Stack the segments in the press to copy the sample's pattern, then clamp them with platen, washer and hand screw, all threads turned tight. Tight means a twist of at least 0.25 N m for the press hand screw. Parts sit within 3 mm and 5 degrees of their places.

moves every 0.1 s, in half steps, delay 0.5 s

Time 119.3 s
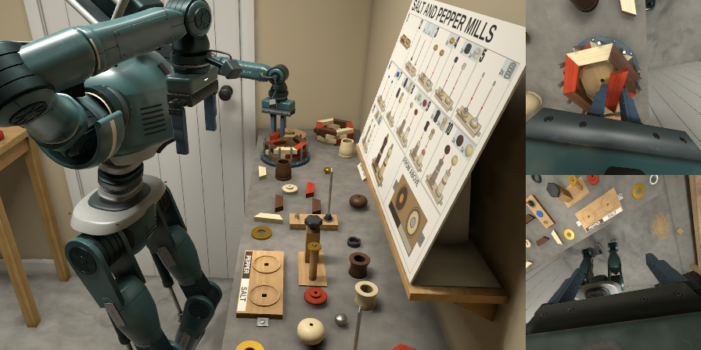C527 R469576432500600500469500405110e422533375 L510641611500600499413501550023e436582627

hold
hold
hold
hold
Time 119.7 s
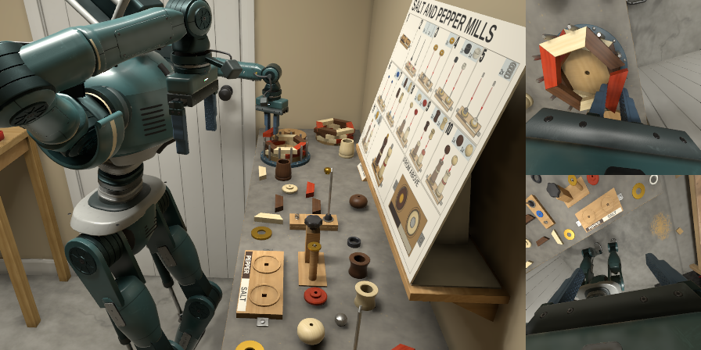C527 R469575432500600500469500405110e422533375 L507642615500600500416500554023e432582627

L500502500503500497500
L503504501508500494500
L501508502510502493500
L501512502510502493500
L501518502507500495500
L500522500
L499516498
L497508497
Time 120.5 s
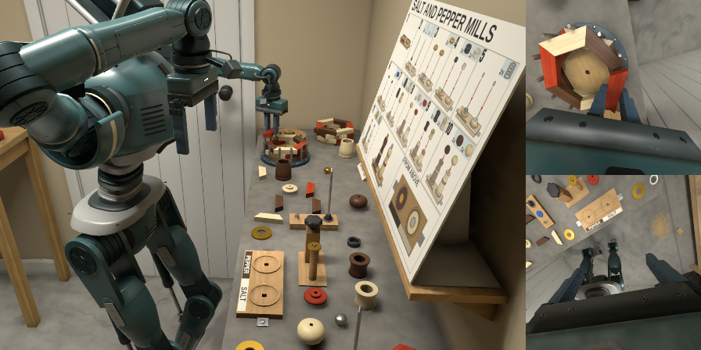C527 R469575432500600500469500405110e422533375 L507643615502600503416500554023e432582627

L498504496496500502500
L499506498493500505500e506508499
L500510500492500506500
L501512502490500507500
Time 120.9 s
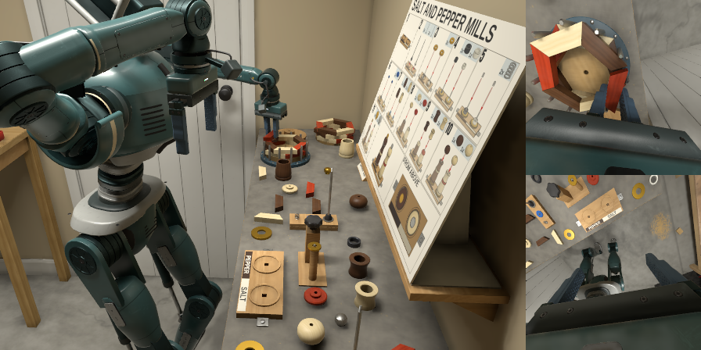C527 R469575432500600500469500405110e422533375 L507646615505600508416500554023e431581626

L501512502492500506500
L501510502495500504500
hold
L500502500498500501500
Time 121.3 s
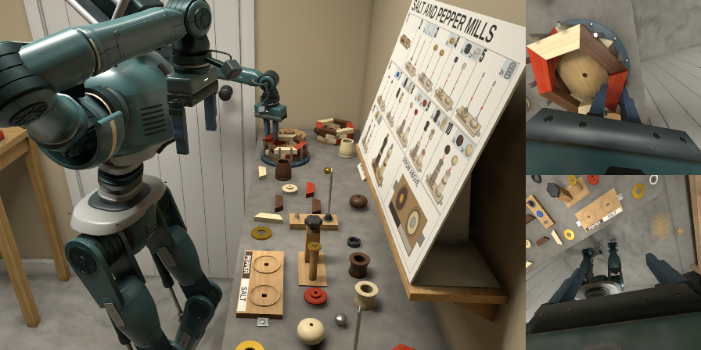C527 R469575432500600500469500405110e422533375 L507648615504600505416500554023e432582626

hold
hold
hold
L500500500500500500513
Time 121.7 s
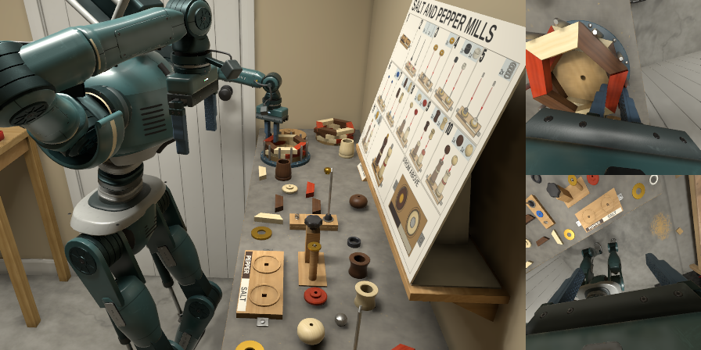C527 R469575432500600500469500405110e422533375 L507650615499600499416500554023e434582627

hold
hold
hold
hold
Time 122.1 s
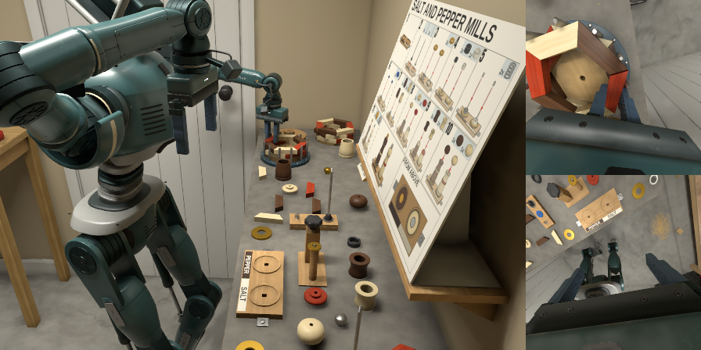C527 R469575432500600500469500405110e422533375 L507650615499600499416500554023e434582627

hold
L499488498
L499472494500498500500
L498460477500488500500
L498456455500478500500e502504499
L497468425500464500500e515504500
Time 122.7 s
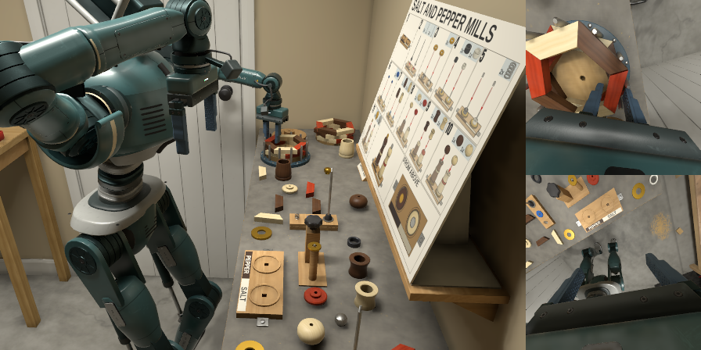C527 R469575432500600500469500405110e422533375 L507650615499600499416500554036e434582627

L498486396500450500500e529500502
L498498376500440500500e549496502
L497500366498436501500
L497498359498432501500
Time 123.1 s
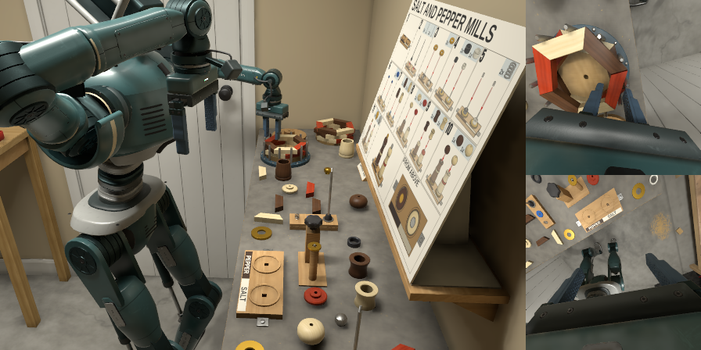C527 R469575432500600500469500405110e422533375 L507645613500600499414500551036e433581627

L495500360498432501500
L494500358498432501500
L495500360498430501500
L497500359498430501500
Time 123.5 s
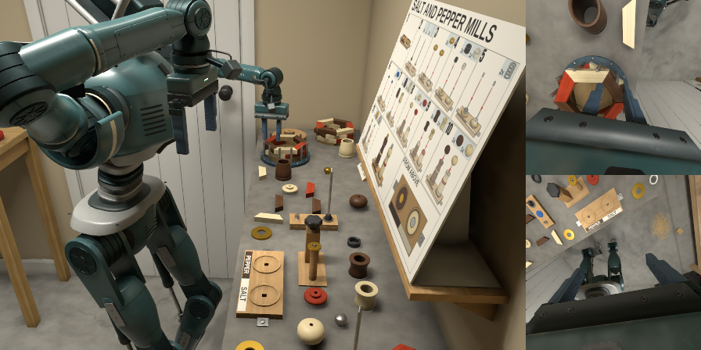C527 R469575432500600500469500405110e422533375 L506641593500600500402500520036e439582627

L496500357498432501500e654456403
L497498359498432501500e640456387
L498498361498432501500e623468367
L497500359498432501500e604482360
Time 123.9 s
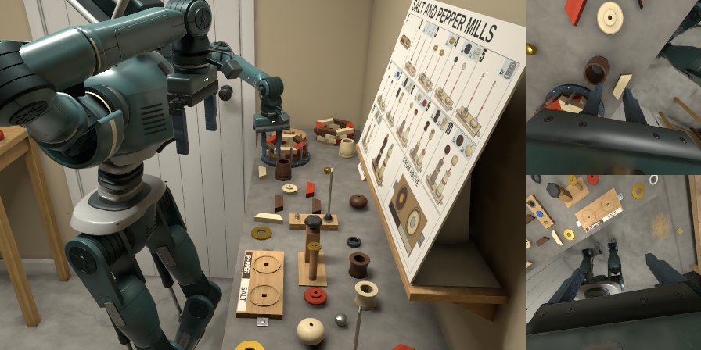C527 R469575432500600500469500405110e422533375 L506641563500600500404500471036e464574624

L498502367498436501500e579496367
L499508389498446501500e554504384
L498516411498458501500e536510409
L499524448497474499500e519516444
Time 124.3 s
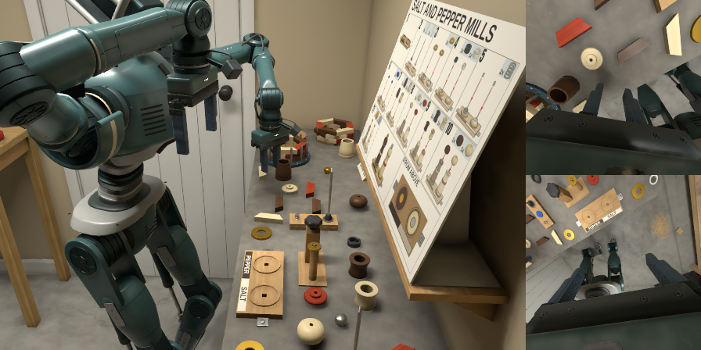C527 R469575432500600500469500405110e422533375 L505641534500600501430501429036e495564605

L500526476497488499500
L501518493
hold
hold
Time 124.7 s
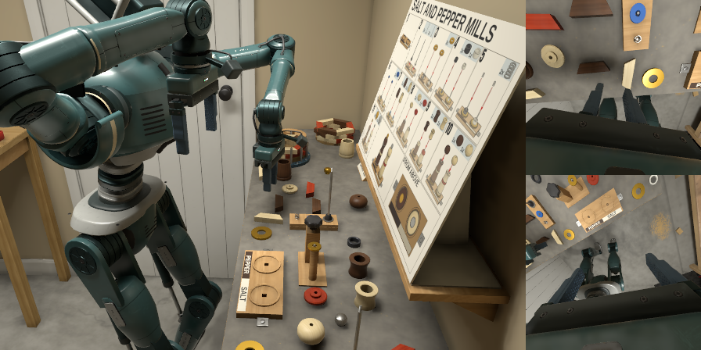C527 R469575432500600500469500405110e422533375 L504642504500600501472501404036e515563572

hold
hold
L500508500
L501518502
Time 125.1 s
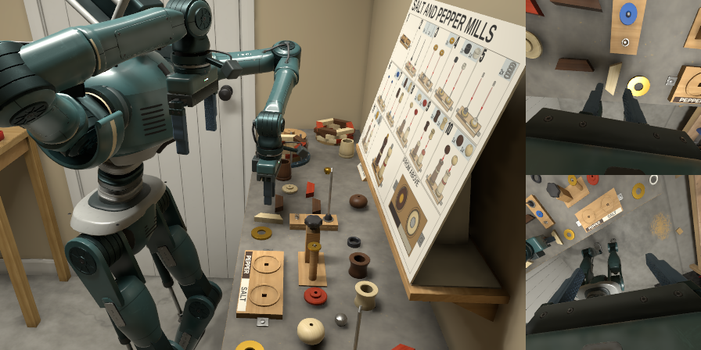C527 R469575432500600500469500405110e422533375 L504646499500600500480500402036e516565569

L499536503
L500550504500498500500
L499556503
L498552501
L498538501
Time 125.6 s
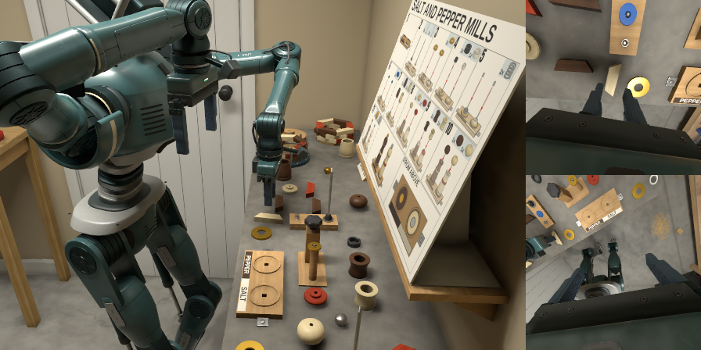C527 R469575432500600500469500405110e422533375 L504647499500600500480500402036e516566569

L500524500
L500512500
L500504500e501496497
hold
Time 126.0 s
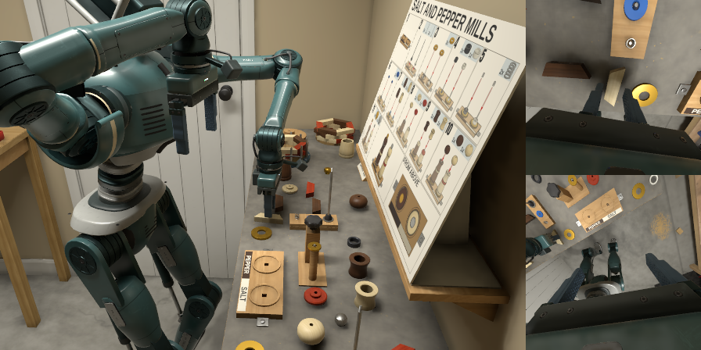C527 R469575432500600500469500405110e422533375 L504659500500600500481500402036e517573567

hold
L500500500501500502464
hold
L500500500500500500500
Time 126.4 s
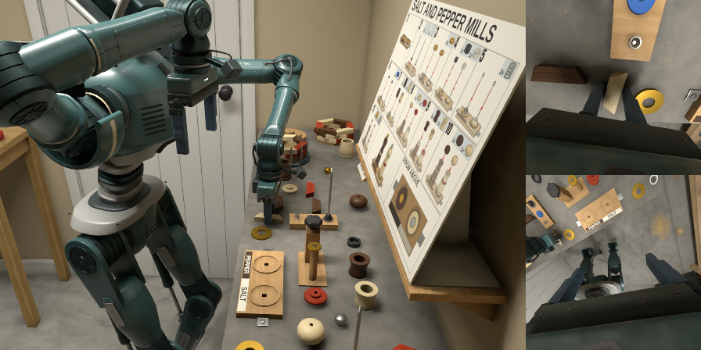C527 R469575432500600500469500405110e422533375 L504662500500600500481500402036e517575567

hold
hold
hold
L500488500
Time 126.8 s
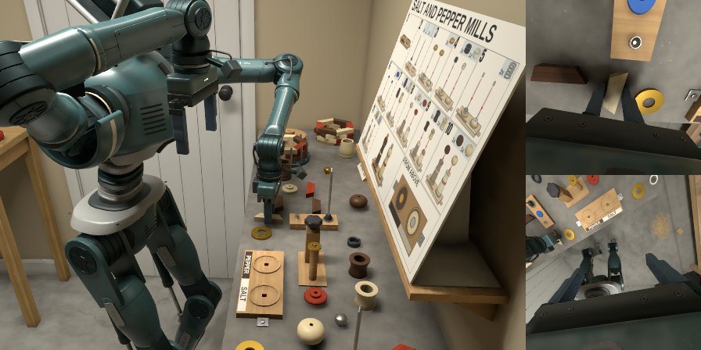C527 R469575432500600500469500405110e422533375 L504662500500600500481500402026e517574566

L500472500
L500448500
L502428504
L505422515500496500500
L508430534500492500500
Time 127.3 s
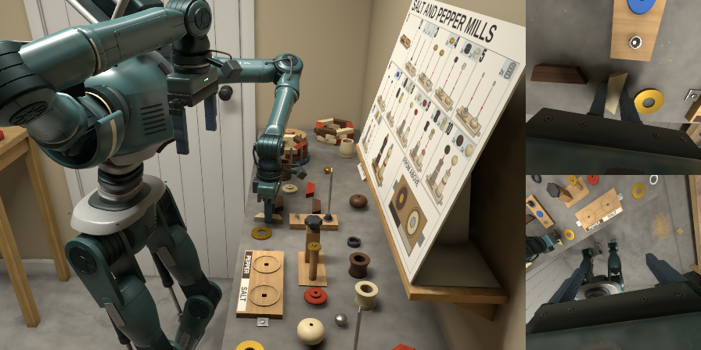C527 R469575432500600500469500405110e422533375 L504662500500600500481500402023e517574566

L514454562500488500500e472470569
L522476589501482502500e458482593
L526494609501478502500
L530500622500474500500
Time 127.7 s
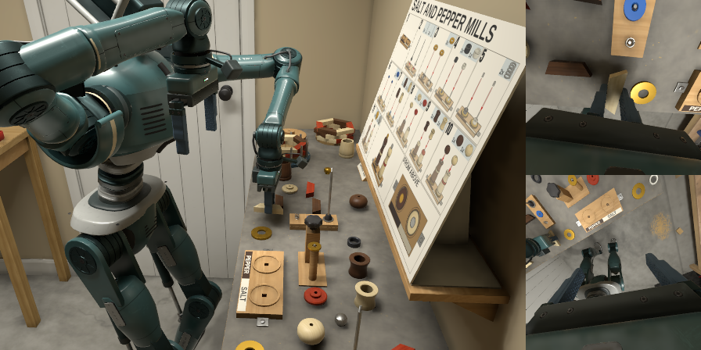C527 R469575432500600500469500405110e422533375 L504650500500600499481499402023e516567571

L531500629500474500500
L530500627502474499500
L530500627502474499500
L531502629503474501500
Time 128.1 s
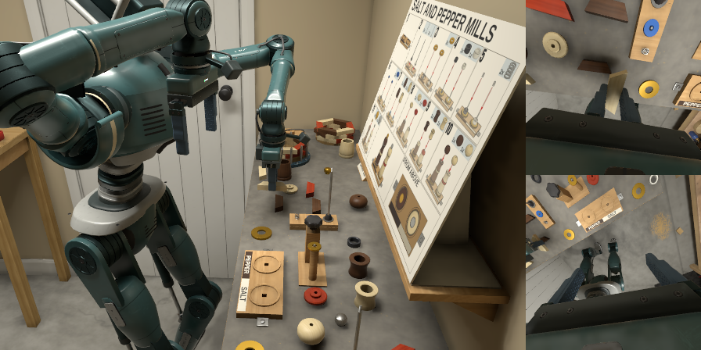C527 R469576432500600500469500405110e422533375 L507641512500600499490499401023e510563584

L533502630503474501500
L533500628502474499500
L532500626502474499500
L531500624502474499500
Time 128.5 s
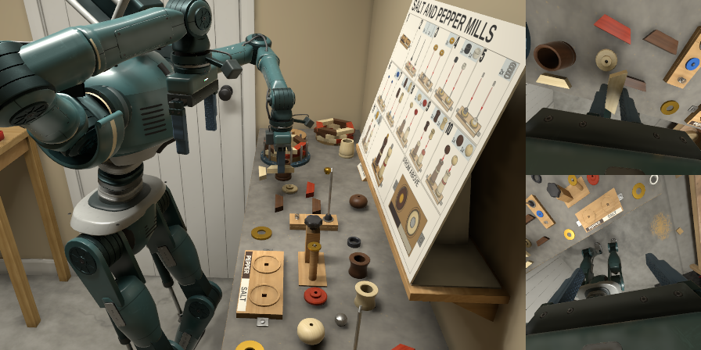C527 R469575432500600500469500405110e422533375 L513641539500600499509499400023e492566609

L526500609502478499500e453516512
L521502587502482499500e468514507
L515500559502488499500e484510503
L510500537503492501500e492506501
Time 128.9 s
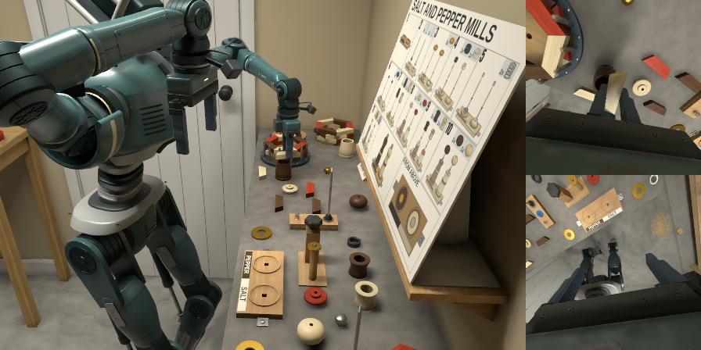C527 R469575432500600500469500405110e422533375 L519641566500600499527499404023e471572622

L505500517
hold
hold
L500500500
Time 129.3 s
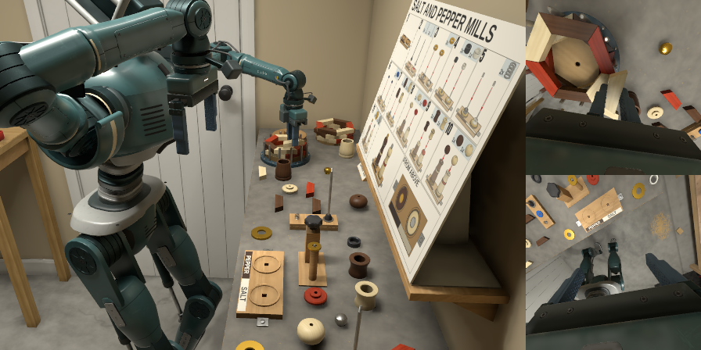C527 R469575432500600500469500405110e422533375 L525641590500600499544499410023e459576626

hold
hold
hold
L500508500
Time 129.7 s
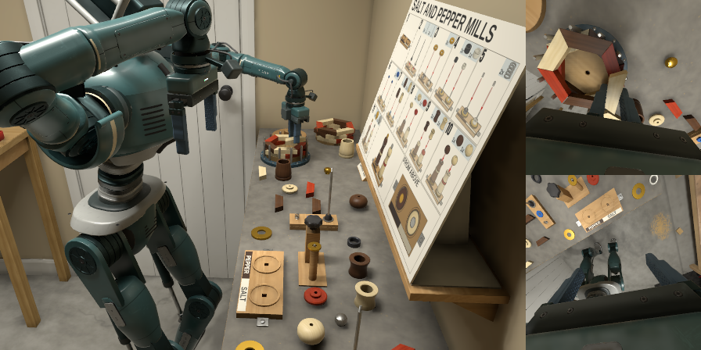C527 R469575432500600500469500405110e422533375 L526641593499600500546500411023e459576626

L501516502
L501518502
L500516500
L501514497
L501512497
hold
L500502500
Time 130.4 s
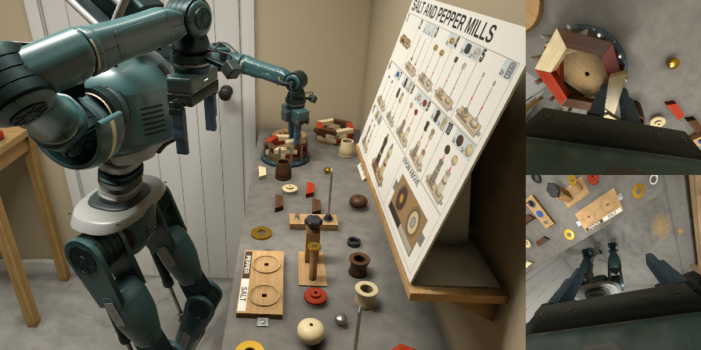C527 R469575432500600500469500405110e422533375 L526644594499600500546500411023e459576625

hold
hold
hold
L500500500500500500513
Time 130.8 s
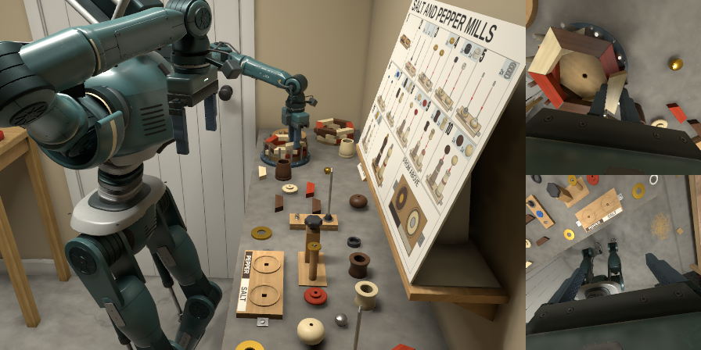C527 R469575432500600500469500405110e422533375 L526646593499600500546500411023e460575625

hold
hold
hold
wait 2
L499488498500502500500
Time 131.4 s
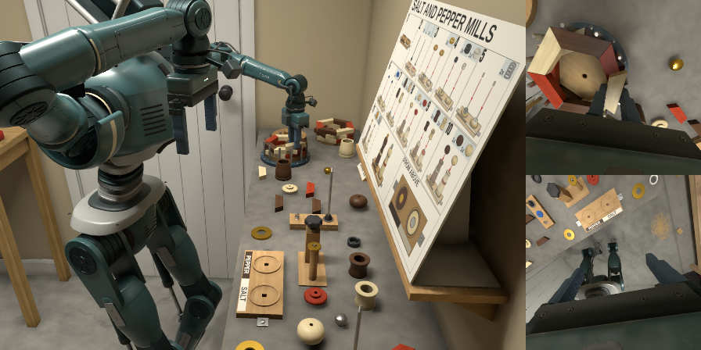C527 R469575432500600500469500405110e422533375 L526646593499600500546500411033e460575625

L499476492500506500500
L496470476500520500500
L491470456500536500500
L487480431500556500500
L482492410500572500500
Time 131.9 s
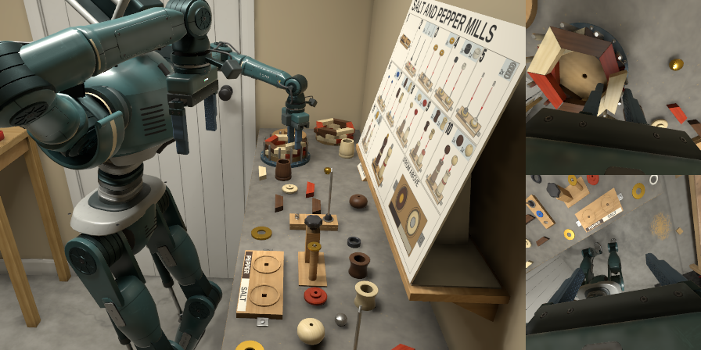C527 R469575432500600500469500405110e422533375 L526646593499600500546500411036e460575625

L477498390500588500500
L475500375499600498500
L474500372499604498500
L472500368500606500500e597468446
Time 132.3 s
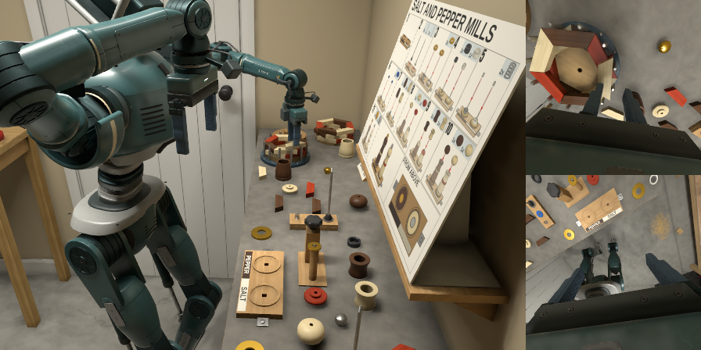C527 R469575432500600500469500405110e422533375 L525640584500600500521500402036e462575625

L473500370498604501500e602460433
L475498375498600501500e599466421
L478500385500592500500e589476419
L479502398500582500500e575484418
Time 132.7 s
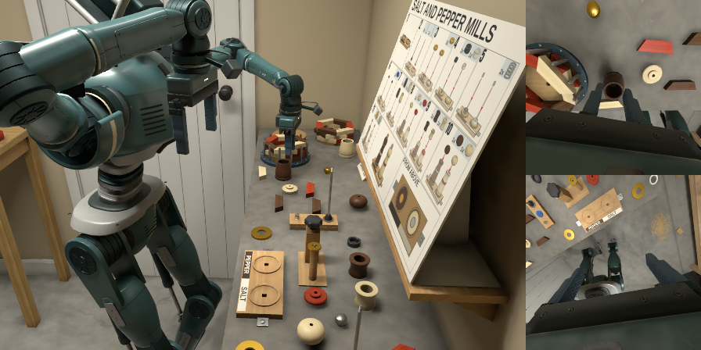C527 R469575432500600500469500405110e422533375 L519640559501600500453501412036e476570619

L485514421498564501500e555494432
L491526445498544501500
L495530469498524501500
L496528486498510501500
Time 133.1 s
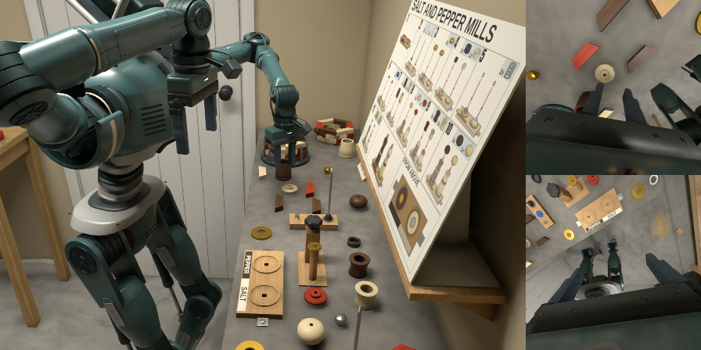C527 R469575432500600500469500405110e422532375 L514640533501600500406501467036e497564603

L499518498
L500506500499500498500
hold
hold
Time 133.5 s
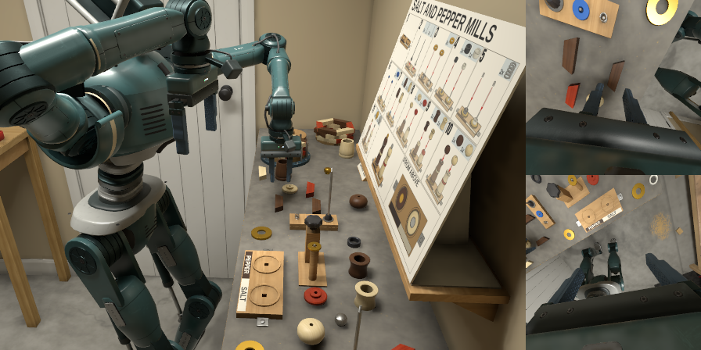C527 R469575432500600500469500405110e422533375 L511643520500600500400500501036e506563592

hold
L501508502
L501518502
L499534503501500502500
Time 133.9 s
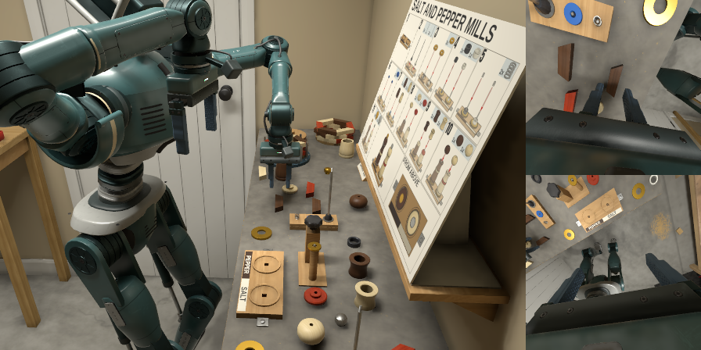C527 R469575432500600500469500405110e422533375 L511646519501600500400501504036e507565590

L499548503
L499554503
L499552503
L500538500e508512488
L500526500
